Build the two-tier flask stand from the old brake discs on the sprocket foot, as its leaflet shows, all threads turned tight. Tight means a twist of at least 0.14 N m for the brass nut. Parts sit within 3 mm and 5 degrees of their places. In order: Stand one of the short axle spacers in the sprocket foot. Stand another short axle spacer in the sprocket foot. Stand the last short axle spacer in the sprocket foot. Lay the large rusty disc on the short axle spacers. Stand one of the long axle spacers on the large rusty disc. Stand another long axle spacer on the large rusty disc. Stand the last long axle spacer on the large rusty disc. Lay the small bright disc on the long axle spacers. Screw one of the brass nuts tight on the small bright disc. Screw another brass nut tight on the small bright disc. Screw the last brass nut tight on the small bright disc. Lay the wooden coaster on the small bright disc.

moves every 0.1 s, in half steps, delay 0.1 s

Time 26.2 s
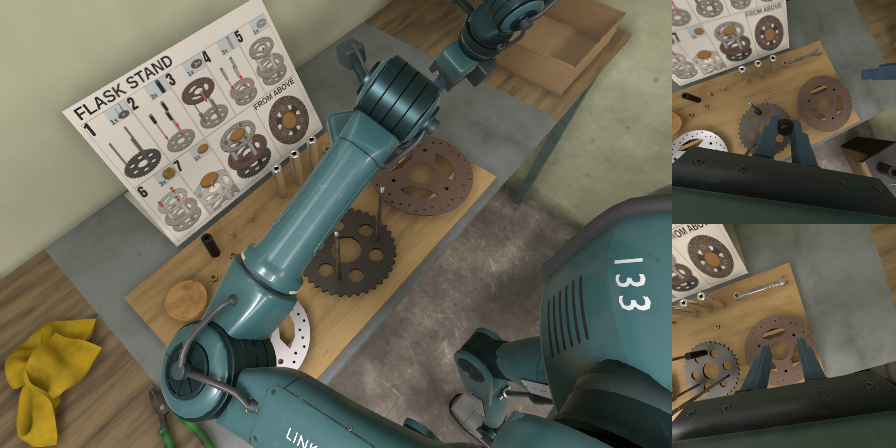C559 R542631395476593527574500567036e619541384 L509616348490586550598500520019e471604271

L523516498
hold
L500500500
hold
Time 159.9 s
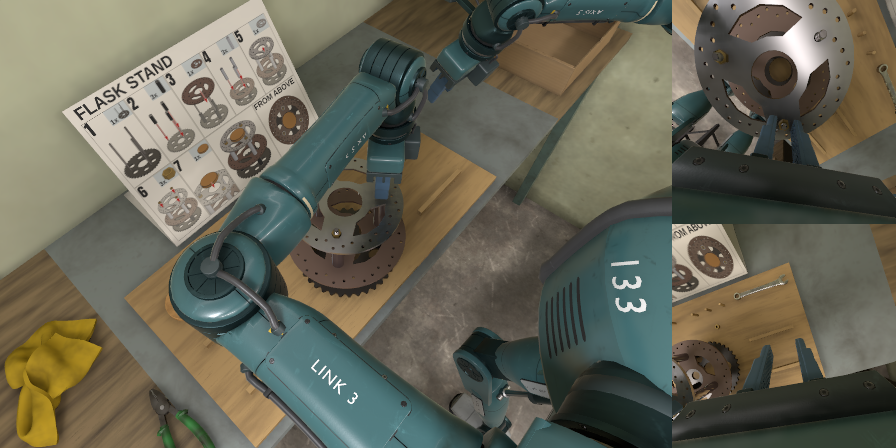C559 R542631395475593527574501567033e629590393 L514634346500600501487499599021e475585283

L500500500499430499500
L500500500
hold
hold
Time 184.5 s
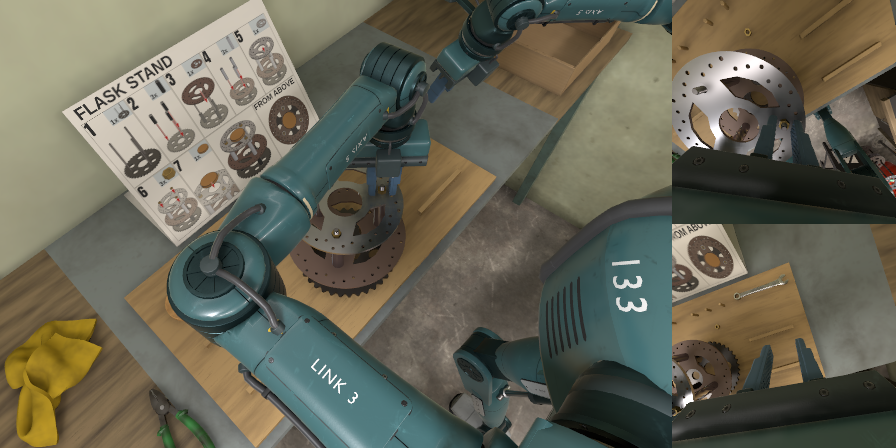C559 R542631395475593527574501567033e629590393 L514635346500600500600500494019e475585283

L500500500500582500500
L500500500500582500500
L500500500500572500500
L500500500501562499500
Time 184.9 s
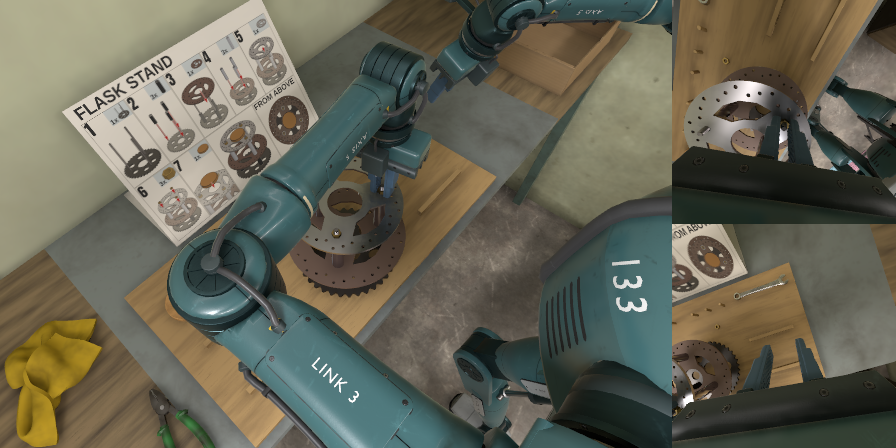C559 R542631395475593527574501567033e629590393 L514635346500600500581500442012e475584283

L500500500501556499500
L500500500500550500500
L500500500500532500500
L500500500500514500500
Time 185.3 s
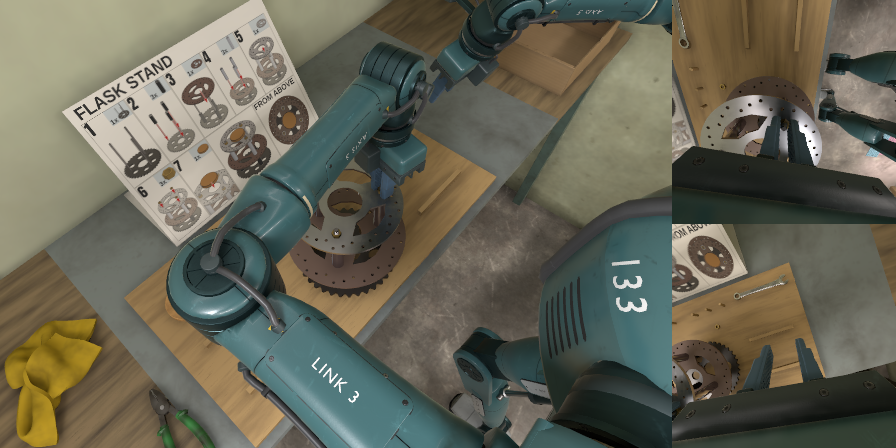C559 R542631395475593527574501567033e629590393 L514635346500600500559500419012e475584283

hold
hold
R500500500500500500493 L500500500500502500514
hold
hold
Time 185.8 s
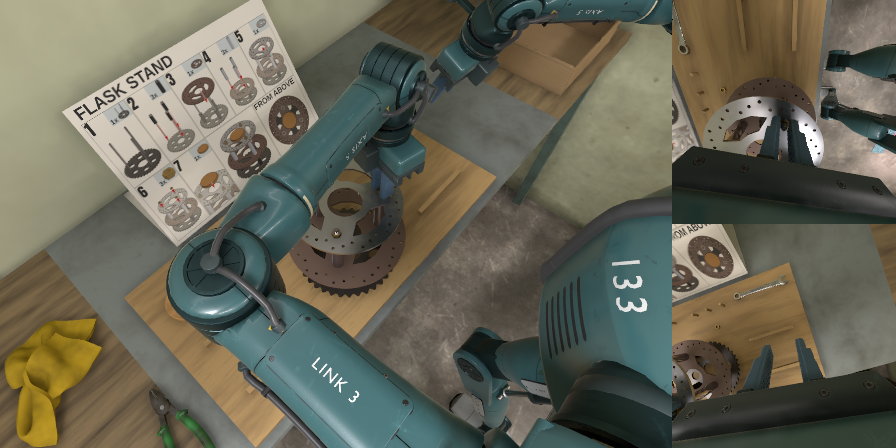C559 R542631395475593527574501567027e629590393 L514635346500600500557500418018e475584283

hold
L499486499
L497462497500498500500
L489452491503488500500
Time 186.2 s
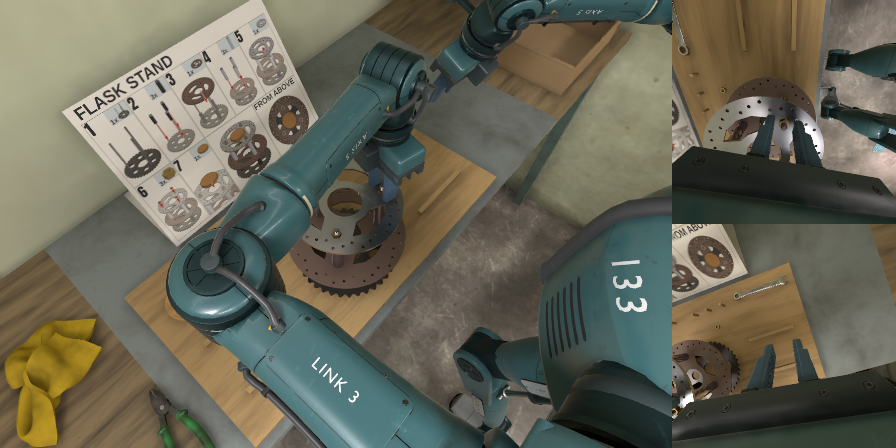C559 R542631395475593527574501567026e629590393 L514633346500600500557500418026e475582283

L474468480506476500500
R485500495497498497500 L463484471508466500500
R461502487492496491500 L460492468508462500500
R433504477484496485500 L460492468507462499500
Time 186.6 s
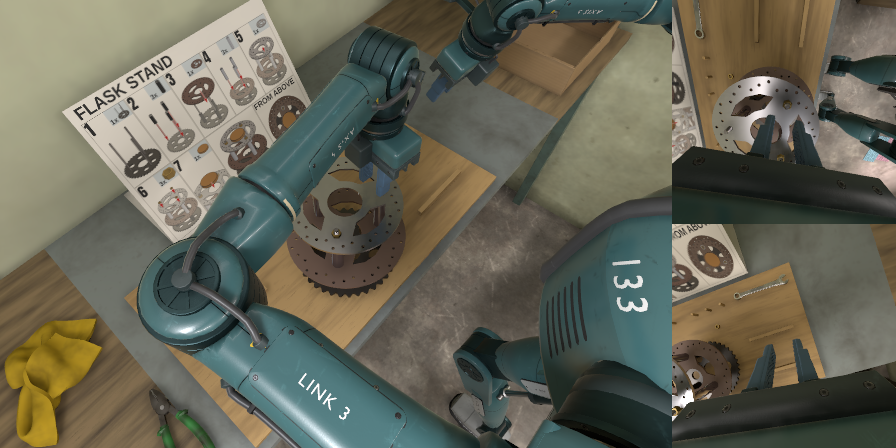C559 R540631394476594525573501568026e624591394 L508627342499600505571504430026e469580275

R414504470480494481500 L459494470507464499500
R401502465478492479500 L460494471508464500500
R398504463478492476500 L462496470508464500500
R398504463478494476500 L460496468508464500500
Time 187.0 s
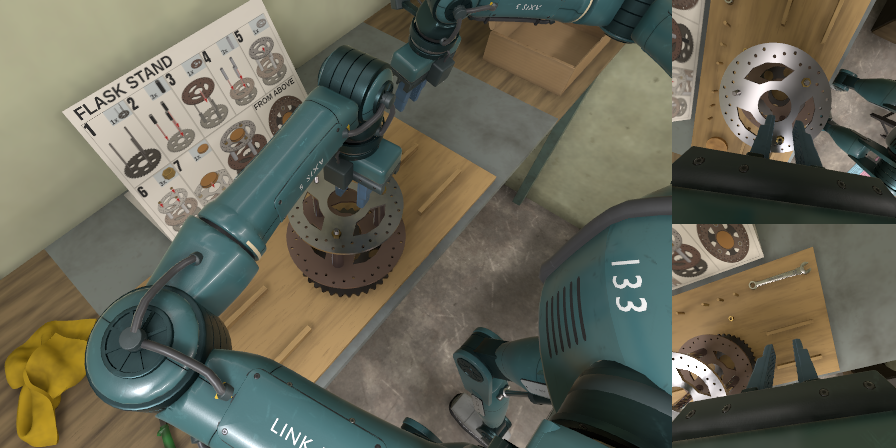C559 R522632388489599510570500571026e596592393 L500625335498599510587507452026e463580264

R400504464478494476500 L460498468508464500500
R402506467478494479500 L463498469507464499500
R412510469481494482500 L466498471507468499500
R421520472485494484500 L466500474506470500500
